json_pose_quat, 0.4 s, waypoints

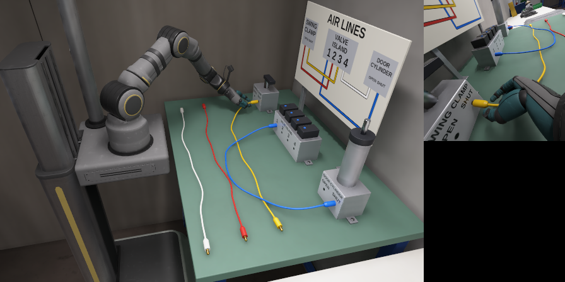R 561 257 41, 86 16 -49, 0 -95 -31, 9, tips 13 24 104, 13 55 105, 6 36 62. Base. Camera 154 -848 655, 17 80 -58, 98 -21 0
{"arm": {"position": [0.561, 0.257, 0.041], "rotation": [0.136, -0.860, 0.078, -0.485], "gripper": 0.009, "thumb": [0.013, 0.024, 0.104], "index": [0.013, 0.055, 0.105], "middle": [0.006, 0.036, 0.062]}, "base": [0.000, 0.000, 0.000]}

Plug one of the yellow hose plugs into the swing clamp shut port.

{"arm": {"position": [0.562, 0.256, 0.042], "gripper": 0.001, "thumb": [0.013, 0.030, 0.105], "index": [0.013, 0.049, 0.106], "middle": [0.005, 0.036, 0.062]}}
